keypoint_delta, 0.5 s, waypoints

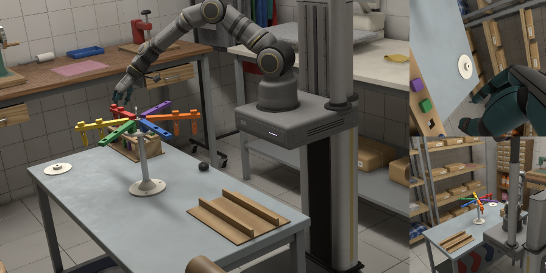R -365 591 1990, -29 91 30, -71 0 -70, 14, tips 12 21 104, 13 58 105, 6 36 62. Base. Camera 775, -3 35 94, 100 9 0

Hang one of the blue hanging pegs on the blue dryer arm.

R445590550511491524495491528t500500500i500500500m500500499 B500500500
